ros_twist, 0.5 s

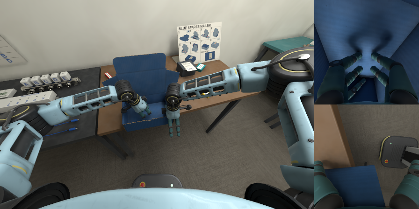R 423 -80 824, 3 -6 -100, -99 -11 -2, 112, tips 18 -94 113, 19 94 113, -19 91 115, -19 -95 113. L 472 65 846, 21 -30 -93, 90 43 6, 18, tips 19 17 131, 19 -17 131, -19 -17 131, -19 17 131. Base. Head 0 52. Camera 124 0 1346, 62 0 -78, 0 -100 0

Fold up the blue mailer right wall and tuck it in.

right_twist: {linear: {x: 0.003, y: 0.000, z: 0.026}, angular: {x: 0.07, y: 0.01, z: 0.19}}
right_gripper: {position: 0.112}
right_thumb: {thumb_x: 0.000, thumb_y: 0.000, thumb_z: 0.000}
right_index: {index_x: 0.000, index_y: 0.000, index_z: 0.000}
right_middle: {middle_x: 0.000, middle_y: 0.003, middle_z: -0.004}
right_ring: {ring_x: 0.000, ring_y: 0.008, ring_z: 0.010}
left_twist: {linear: {x: 0.003, y: 0.069, z: 0.030}, angular: {x: 0.26, y: 0.20, z: -0.33}}
left_gripper: {position: 0.029}
left_thumb: {thumb_x: 0.000, thumb_y: 0.000, thumb_z: 0.000}
left_index: {index_x: 0.000, index_y: 0.020, index_z: -0.005}
left_middle: {middle_x: 0.000, middle_y: 0.000, middle_z: 0.000}
left_ring: {ring_x: 0.000, ring_y: 0.000, ring_z: 0.000}
cmd_vel: {linear: {x: 0.000, y: 0.000}, angular: {z: 0.000}}
head: {pan: 0.00, tilt: 0.00}
